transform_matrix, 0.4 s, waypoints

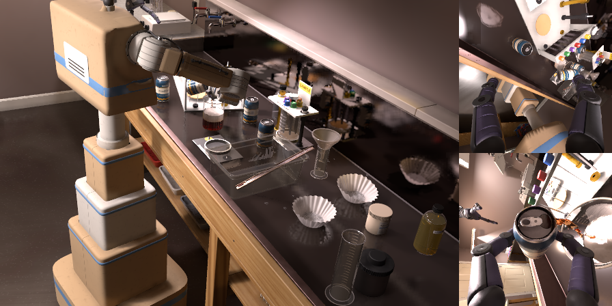R 462 13 202, 26 94 -24, 25 -30 -92, 56, tips 0 -38 146, 0 35 146. L 408 423 354, 17 -50 -85, 54 -67 50, 126, tips 0 74 146, 0 -74 147. Base. Camera -797 -1605 1059, 57 65 -50, 77 -63 7
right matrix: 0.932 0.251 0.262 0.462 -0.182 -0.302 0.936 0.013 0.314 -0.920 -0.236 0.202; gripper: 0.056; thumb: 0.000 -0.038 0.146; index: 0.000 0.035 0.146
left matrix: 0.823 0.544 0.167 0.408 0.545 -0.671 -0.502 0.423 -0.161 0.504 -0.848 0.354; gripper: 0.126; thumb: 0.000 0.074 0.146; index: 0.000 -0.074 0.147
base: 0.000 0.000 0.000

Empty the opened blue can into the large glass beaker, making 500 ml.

right matrix: 0.949 0.194 0.250 0.463 -0.204 -0.229 0.952 0.012 0.242 -0.954 -0.178 0.206; gripper: 0.042; thumb: 0.000 -0.016 0.141; index: 0.000 0.003 0.136
left matrix: 0.823 0.543 0.167 0.408 0.546 -0.672 -0.501 0.422 -0.160 0.503 -0.849 0.354; thumb: 0.000 0.075 0.146
